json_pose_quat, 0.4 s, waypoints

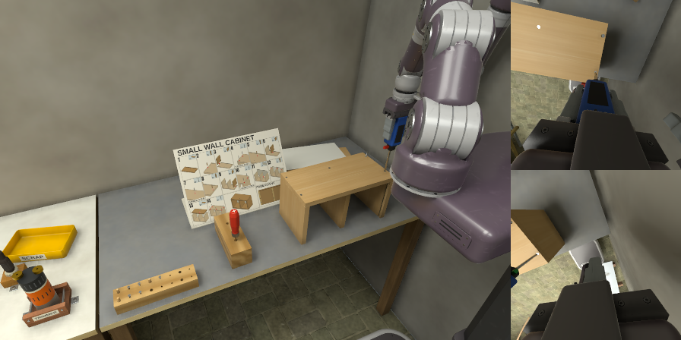R 380 -276 1122, -1 1 -100, -20 -98 0, 0. L 420 -86 1141, 0 1 -100, 1 -100 -1, 46. Base. Camera -296 682 1659, 77 -29 -57, -36 -93 -2
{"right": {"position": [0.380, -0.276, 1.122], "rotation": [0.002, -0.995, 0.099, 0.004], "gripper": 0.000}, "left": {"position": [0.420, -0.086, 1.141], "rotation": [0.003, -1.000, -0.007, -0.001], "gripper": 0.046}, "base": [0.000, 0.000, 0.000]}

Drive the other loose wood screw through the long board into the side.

{"right": {"position": [0.379, -0.276, 1.123], "rotation": [0.002, -0.995, 0.099, 0.003]}, "left": {"position": [0.432, -0.089, 1.227], "rotation": [-0.005, -1.000, -0.005, -0.002], "gripper": 0.036}}
